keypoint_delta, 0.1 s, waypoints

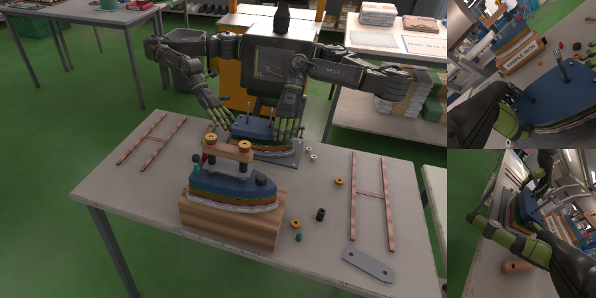R -40 629 903, -4 98 -21, 71 -12 -69, 96, tips 123 21 42, 43 136 100, 4 150 106, -17 145 97, -38 124 84. L 192 579 792, -2 100 -2, 31 2 95, 63, tips 15 -8 125, 21 -89 125, 4 -84 125, -13 -81 122, -28 -83 109. Base. Camera 667, 0 64 77, 100 0 0

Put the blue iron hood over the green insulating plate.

R492505503501501500501500501t500499500i501502498r500500500 L500506500495501486505501514t503486499i499512500m500500500r500500500 B500501500
